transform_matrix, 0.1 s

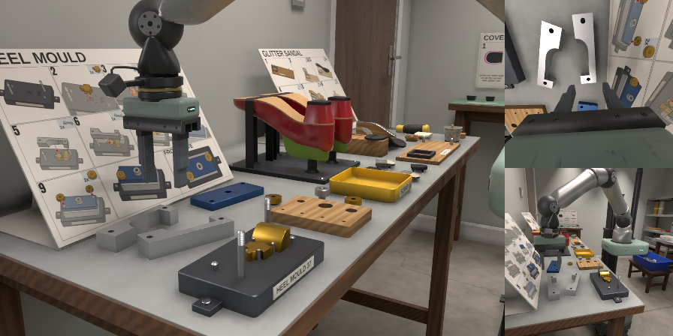R 400 -527 873, 0 0 -100, 5 -100 0, 52. Camera 919 -36 1060, -82 -52 -24, -54 84 -1
matrix: 0.999 0.052 0.004 0.400 0.052 -0.999 0.000 -0.527 0.004 0.000 -1.000 0.873; gripper: 0.052

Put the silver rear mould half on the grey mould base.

matrix: 0.999 0.052 0.005 0.401 0.052 -0.999 0.000 -0.527 0.005 0.001 -1.000 0.864
